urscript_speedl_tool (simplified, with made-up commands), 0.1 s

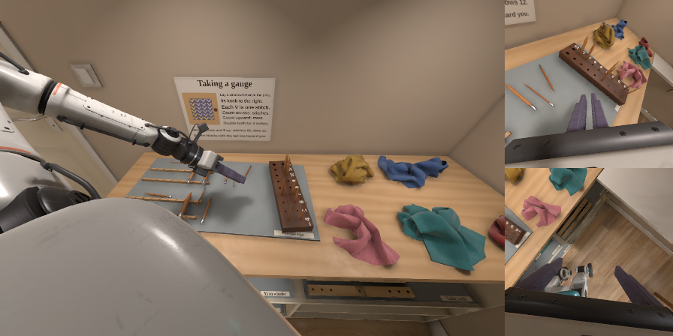R 344 214 -122, 7 99 13, 51 8 -86, 128. L -43 415 416, 71 69 15, 60 -48 -64, 12. Base. Head 42 41. Camera 545, 0 66 75, 100 0 0

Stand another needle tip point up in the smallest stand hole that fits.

right: speedl(in_tool([0.000, 0.000, 0.000, 0.00, 0.00, 0.00]), a=5)
right: rq_move(0)
left: speedl(in_tool([-0.039, -0.101, -0.097, 0.06, -0.14, -0.57]), a=5)
left: rq_move(231)
set_base([0.000, 0.000, 0.00])
set_head([0.00, 0.00])
